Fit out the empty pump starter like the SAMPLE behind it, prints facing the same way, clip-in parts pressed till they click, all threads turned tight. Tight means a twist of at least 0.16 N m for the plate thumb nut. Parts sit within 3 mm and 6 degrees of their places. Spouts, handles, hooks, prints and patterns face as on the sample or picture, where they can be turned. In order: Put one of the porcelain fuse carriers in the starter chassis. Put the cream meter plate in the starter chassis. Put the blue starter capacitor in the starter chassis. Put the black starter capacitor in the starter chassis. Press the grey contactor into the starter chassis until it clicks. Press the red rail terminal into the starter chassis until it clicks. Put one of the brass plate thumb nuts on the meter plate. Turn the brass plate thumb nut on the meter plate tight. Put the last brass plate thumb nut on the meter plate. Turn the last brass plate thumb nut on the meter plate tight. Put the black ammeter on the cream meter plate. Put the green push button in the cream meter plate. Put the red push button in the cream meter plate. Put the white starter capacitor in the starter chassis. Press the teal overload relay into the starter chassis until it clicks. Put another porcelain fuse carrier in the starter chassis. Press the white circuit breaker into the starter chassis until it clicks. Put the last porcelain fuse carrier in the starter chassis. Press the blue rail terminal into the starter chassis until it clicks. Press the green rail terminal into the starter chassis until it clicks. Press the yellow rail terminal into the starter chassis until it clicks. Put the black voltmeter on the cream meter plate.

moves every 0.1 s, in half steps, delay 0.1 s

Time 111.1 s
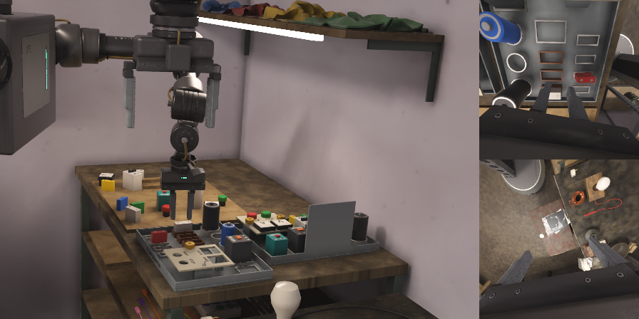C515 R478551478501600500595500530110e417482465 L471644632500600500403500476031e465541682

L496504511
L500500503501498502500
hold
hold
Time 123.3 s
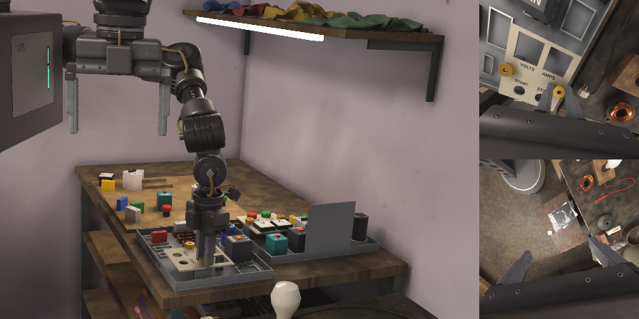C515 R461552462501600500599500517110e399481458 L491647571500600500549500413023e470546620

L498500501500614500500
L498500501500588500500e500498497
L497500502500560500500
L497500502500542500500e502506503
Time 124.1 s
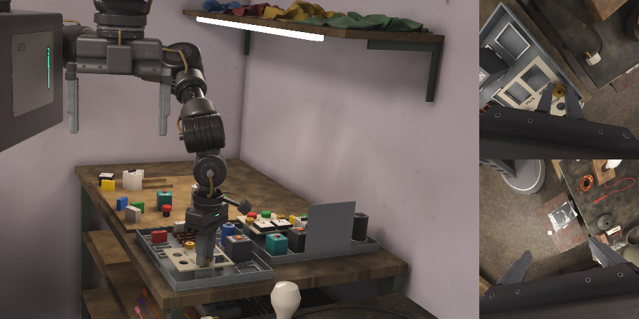C515 R461552462501600500599500516110e399481458 L491647571500600500449500414023e470546620

L498500504500596500500e501500502
L498500504500612500500e502498499
L498500504500618500500e502500499
L498500504500618500500e501500502
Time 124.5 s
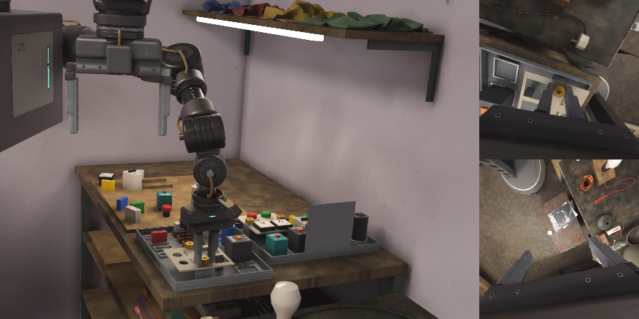C515 R461552462501600500599499516110e399481458 L491647571500600500409500458023e470546620

L498500504500618500500e503502500
L500500503500618500500e500500500
L500500503500616500500e499494498
L500500503500616500500
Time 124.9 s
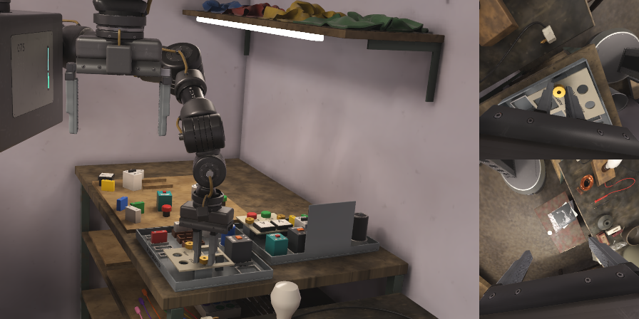C515 R461552462501600500599499517110e399481458 L490647571500600500408500539023e470546620

L500500503500610500510
L501500504500578500508
L500500503500538500500
L501500502
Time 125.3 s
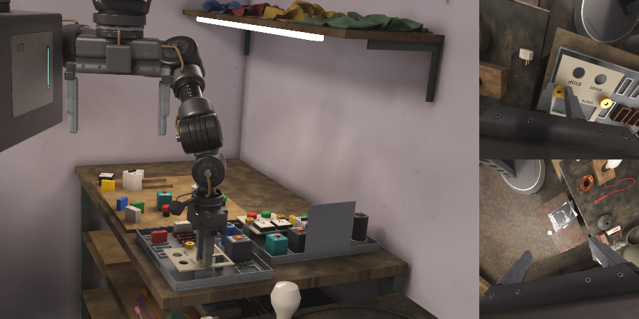C515 R461552462501600500599499517110e399481458 L490648571500600500457500590027e469542618

L500500500
hold
hold
hold
hold
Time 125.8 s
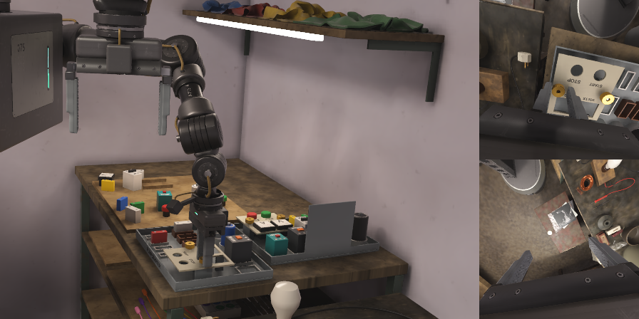C515 R461552463501600500599499517110e399481458 L490648571500600500462500592031e469542618

hold
L500500500500452500500
L500500500500404500500
L501500502500382500500
L501500502500378500500
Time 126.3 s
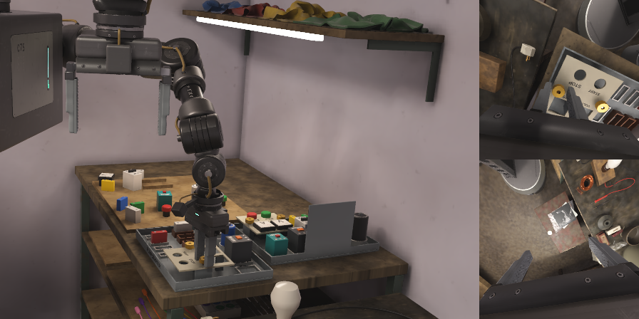C515 R461552463501600500599499517110e399481458 L490648571500600500435500576031e469544619

L500500500500378500500
L498500501500378500500
L498500501500378500500
L500498500500376500500
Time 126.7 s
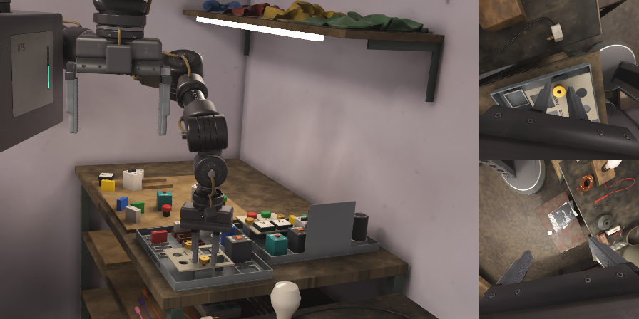C515 R461552463501600500599499517110e399481458 L490648571500600500400500501031e470551622

L500500500501378502500e497518500
L501500502501380502500e499506496
L500500500502378499500e499500496
L500498500502378499500e498500501
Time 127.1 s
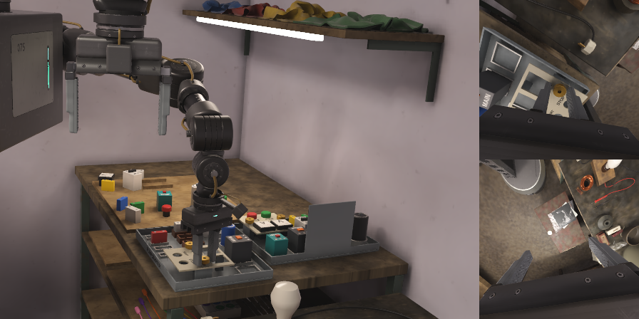C515 R461552463501600500599499516110e399481458 L490648571499600500434499425031e470555623

L499498498500378500500e500500500
L498500501500378500500e500500503
L498500501500376500500e502502499
L501498502500376500500e502500499
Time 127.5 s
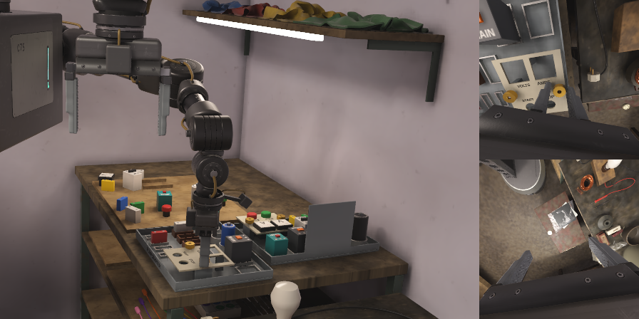C515 R461552463501600500599499517110e399481458 L490648571500600500514500401031e470555623

L500500500500378500500e500498500
L500500500500376500500e500496500
L500500500500378500500e500502500
L500500500500380500500e500502500
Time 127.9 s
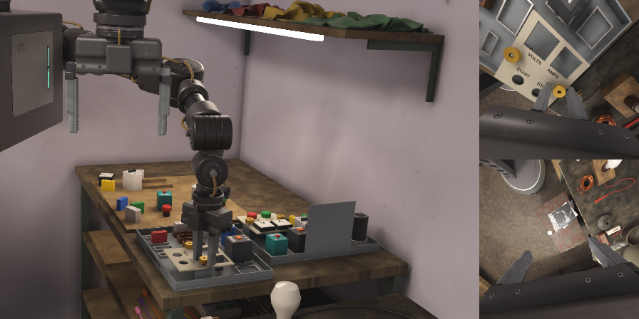C515 R461552463501600500599499516110e399481458 L490647571500600500585500447031e470555623

L498500501500378500500e502500499
L498498501500378500500e502496499
L500498500500376500500e500500497
L501498502500376500500e500502500
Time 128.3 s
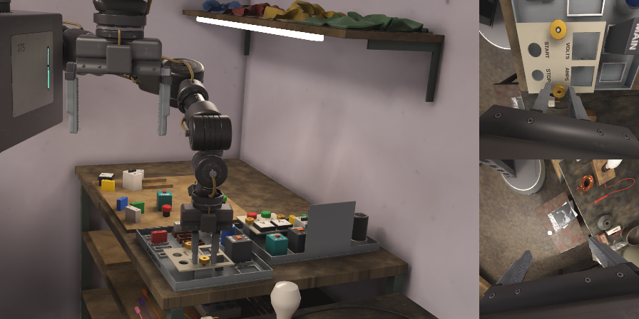C515 R461552463501600500599499517110e399481458 L490648571500600500598500518031e470555623

L500500500500376500500
L500500500500386500500
L498502501500426500500
L500500503500470500500
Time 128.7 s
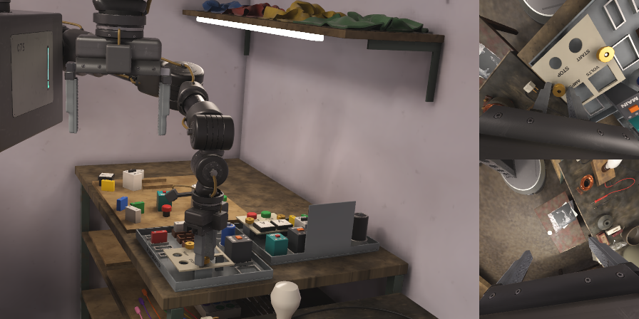C515 R461552463501600500599499516110e399481458 L490647571500600500542500591031e469557623

hold
hold
hold
L500500500500546500488e504474492
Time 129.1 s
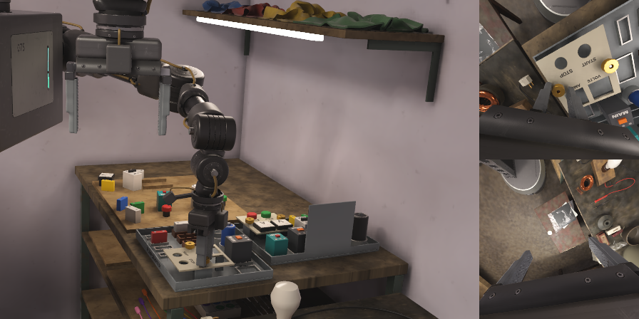C515 R461552463501600500599499517110e399481458 L490647571500600500529500596031e469558624

L500500500500594500500e504456489
L500498500500618500500
L500498503500618500500
L500498503500618500500
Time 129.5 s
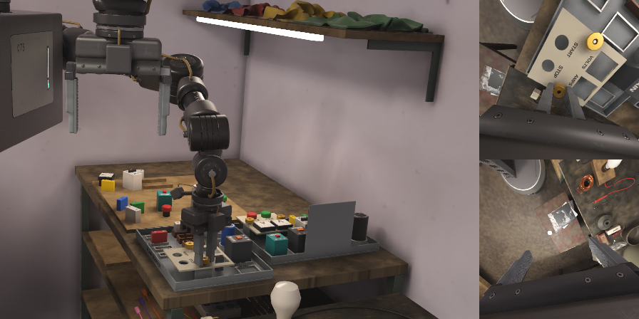C515 R461552462501600500599499516110e399481458 L490647571500600500579500561023e470552622

L498498501500620500500
L498500501500618500500
L498500501500616500500e498482491
L498498501500588500500e500494497
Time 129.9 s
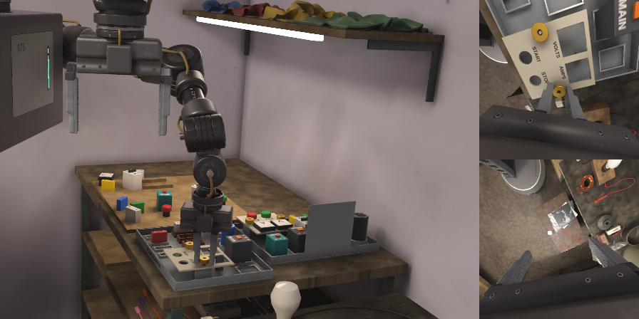C515 R461552463501600500599499516110e399481458 L490648571500600500598500482023e470547621

L498498501500560500500
L498498501500544500500e502504499
L498498501500540500500
L498498501500538500500
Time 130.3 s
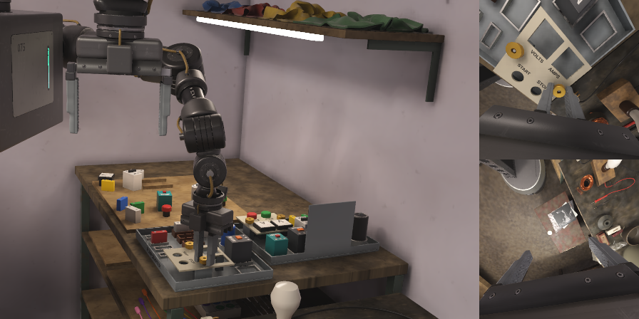C515 R461552462500600500599500516110e399481458 L491648571500600500584500445023e470546620

L498498501502544499500e499500498
L498498501500570500500
L498498501500598500500e502500499
L498500501500616500500e498500501
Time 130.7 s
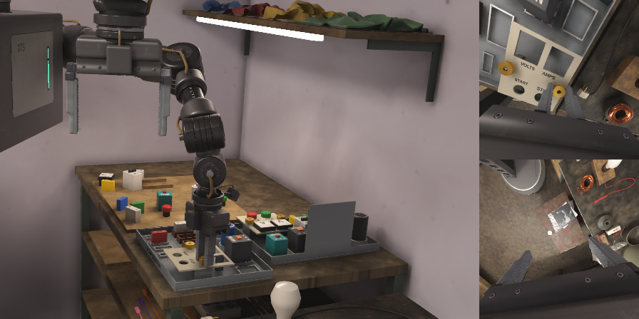C515 R461552462501600500599500517110e399481458 L491648571500600500552500414023e470546620

L498500501500614500500e500506503
L498498501500588500500e501504502
L498498501500558500500
L500498503500544500500
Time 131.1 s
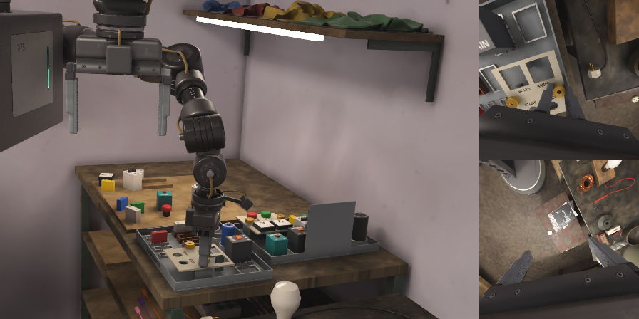C515 R461552462501600500599500517110e399481458 L491648571500600500485500401023e470547620

L500498503500540500500e502500499
L500498503500538500500
L500498503500544500500
L500498503500570500500e500498500
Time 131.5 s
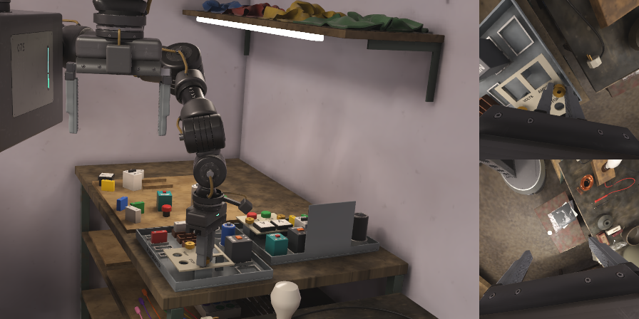C515 R461552462501600500599499516110e399481458 L491648571500600500461500408023e470546620

L500498503500598500500e502508503
L500500503500614500500e501508504
L500500503500618500500e500498497
L500498503500620500500e500496497
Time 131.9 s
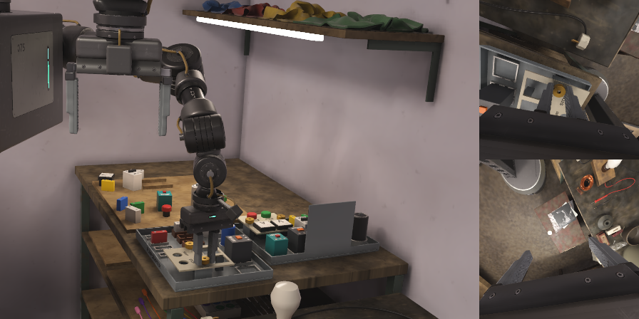C515 R461552462501600500599500516110e399481458 L490648571500600500410500457023e470547620

L500498503500620500500e501502502
L500498503500618500500e501500502
L500498503500620500500e500498500
L500500503500620500500
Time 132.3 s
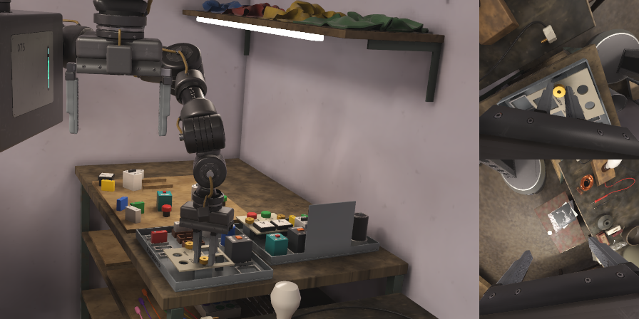C515 R461552462501600500599500516110e399481458 L490648571500600500408500539023e470546620

L500500503500610500510e497482492
L500498503500574500508
L501498502500534500500
L500500500500510500500
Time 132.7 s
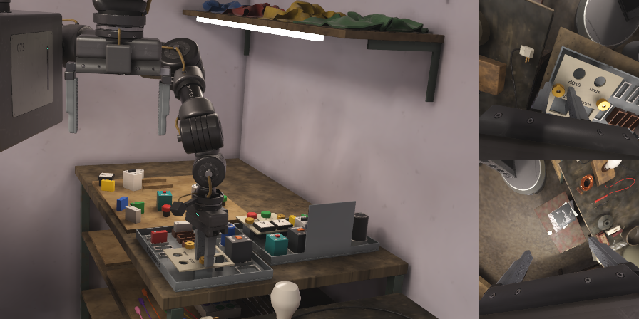C515 R461552463501600500599499517110e399481458 L490648571500600500447500585032e469544619

hold
L500500500500502500500
L500500500500504500500
hold
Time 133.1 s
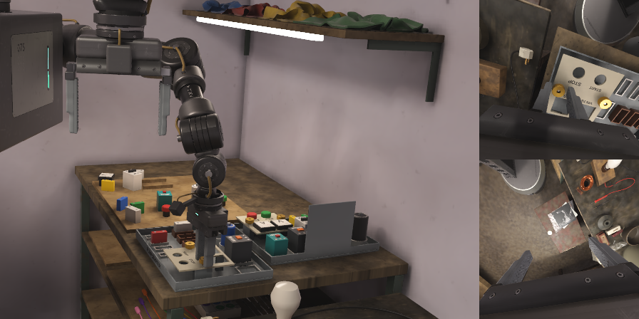C515 R461552463501600500599499517110e399481458 L490648571500600500451500587031e469543619

hold
L500498500500452500500
L500498500500406500500
L501500502500380500500
